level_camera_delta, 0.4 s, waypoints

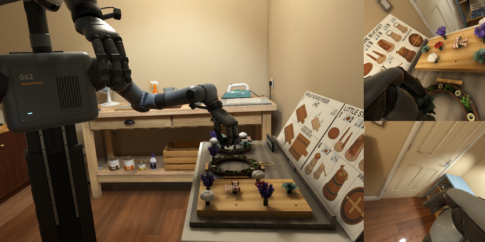R -156 20 591, 0 100 0, 57 0 -82, 96, tips 17 -13 122, 29 106 123, 6 107 125, -18 107 121. L 152 319 1011, 1 100 1, -67 0 74, 20, tips 17 -28 124, 25 -64 125, 6 -65 124, -13 -41 65. Base. Camera 449, -1 21 98, 100 7 0

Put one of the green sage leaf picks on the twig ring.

R500500500 L504514572500500500498t501499500i500501500m500501499r500500500 B500500500
